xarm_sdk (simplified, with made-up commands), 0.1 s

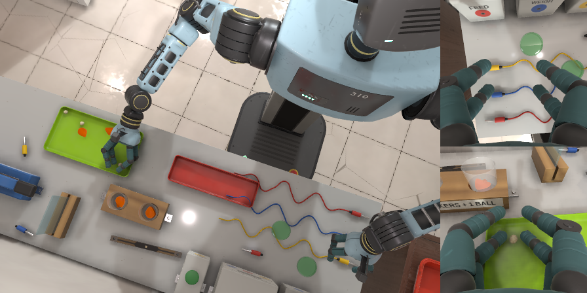R 396 -506 38, 89 -8 -45, -8 -100 1, 18, tips 19 -17 131, 19 17 131, -19 17 131, -19 -17 131. L 440 198 146, 37 -4 -93, -9 -100 0, 53, tips 18 35 131, 19 -34 131, -19 -34 131, -19 35 131. Base. Camera 453 -163 1136, -19 -5 -98, -32 95 1
right.set_servo_cartesian([395.8, -505.7, 37.8, 179.3, -63.1, -4.0])
right.set_gripper_position(139)
right.move_thumb(18.6, -17.3, 131.3)
right.move_index(18.6, 17.2, 131.3)
right.move_middle(-18.6, 16.7, 131.1)
right.move_ring(-18.6, -16.7, 131.3)
left.set_servo_cartesian([439.5, 198.2, 146.1, 179.8, -22.0, -5.3])
left.set_gripper_position(404)
left.move_thumb(18.4, 34.8, 130.6)
left.move_index(18.6, -34.5, 131.1)
left.move_middle(-18.6, -34.3, 131.0)
left.move_ring(-18.6, 34.5, 130.9)
base.move(0.0, 0.0, 0.0)

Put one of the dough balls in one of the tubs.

right.set_servo_cartesian([396.4, -505.1, 30.1, 179.2, -63.0, -4.0])
right.move_index(18.6, 17.3, 131.3)
right.move_middle(-18.6, 16.6, 131.0)
right.move_ring(-18.6, -16.8, 131.2)
left.set_servo_cartesian([439.1, 198.4, 146.2, 179.7, -22.0, -5.2])
left.set_gripper_position(407)
left.move_thumb(18.4, 35.3, 130.7)
left.move_index(18.6, -35.4, 131.1)
left.move_middle(-18.6, -34.1, 131.0)
left.move_ring(-18.6, 35.3, 130.9)
